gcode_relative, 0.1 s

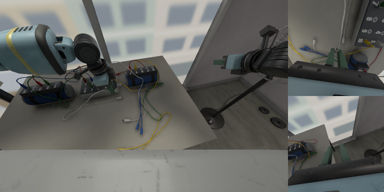R 564 -344 1042, 81 6 -59, 8 -100 1, 25. L 490 155 938, 3 -12 -99, 99 13 1, 12. Base. Head 0 54. Camera 186 0 1304, 59 0 -81, 0 -100 0

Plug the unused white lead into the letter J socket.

T2 G91 G1 X8.7 Y-6.9 Z15.8 A4.4 B-0.1 C-5.8 S0.0
